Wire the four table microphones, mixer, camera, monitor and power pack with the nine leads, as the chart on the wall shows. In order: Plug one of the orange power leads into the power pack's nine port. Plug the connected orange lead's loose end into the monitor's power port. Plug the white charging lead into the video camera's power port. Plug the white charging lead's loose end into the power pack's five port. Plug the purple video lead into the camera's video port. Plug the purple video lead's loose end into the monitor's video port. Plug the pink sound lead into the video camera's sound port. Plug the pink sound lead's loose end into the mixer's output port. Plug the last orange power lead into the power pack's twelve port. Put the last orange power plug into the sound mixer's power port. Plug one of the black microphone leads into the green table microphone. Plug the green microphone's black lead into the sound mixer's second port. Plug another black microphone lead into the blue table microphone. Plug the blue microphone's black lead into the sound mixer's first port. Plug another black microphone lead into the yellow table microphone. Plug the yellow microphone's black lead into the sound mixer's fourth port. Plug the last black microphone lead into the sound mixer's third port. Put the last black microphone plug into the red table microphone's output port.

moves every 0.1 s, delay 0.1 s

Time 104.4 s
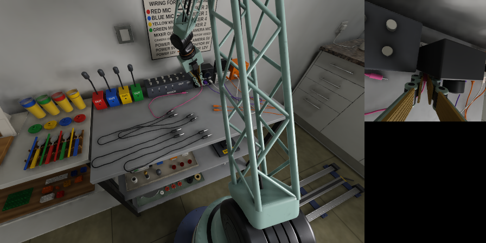C548 R530635465536590526584457532010e519475363 E478547

hold
hold
R501500499500500500512
R500500499
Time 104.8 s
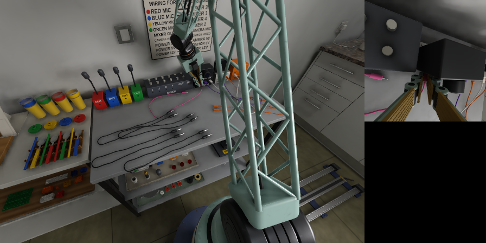C548 R530636465536590526584457532010e519475363 E478547

hold
hold
hold
hold
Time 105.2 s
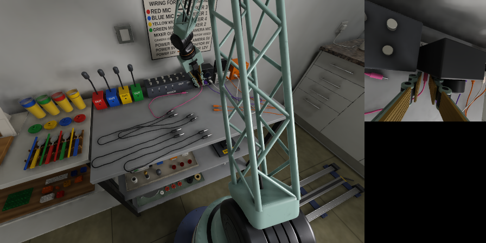C548 R530635465535590525585458532023e519475363 E478547

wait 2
R498492497
R496484492500500500496
R497477481
R501478475499502500500
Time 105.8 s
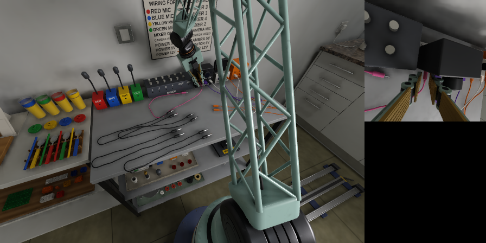C548 R529632464535590525585458532023e519473361 E478547

R503484478498508503500
R502494486497514506500
R499498490496516508500
R496498490496517508500
